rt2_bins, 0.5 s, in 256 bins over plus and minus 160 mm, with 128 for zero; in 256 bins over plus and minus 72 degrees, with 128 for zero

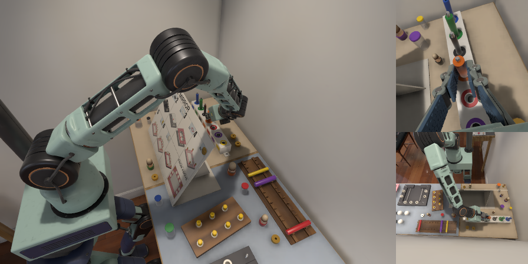R 556 277 82, 0 71 -71, 100 0 0, 18. Base. Camera 226 -401 714, 26 67 -70, 93 -37 0

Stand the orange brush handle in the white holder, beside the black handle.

0 128 128 127 128 128 128 200 128 128 128
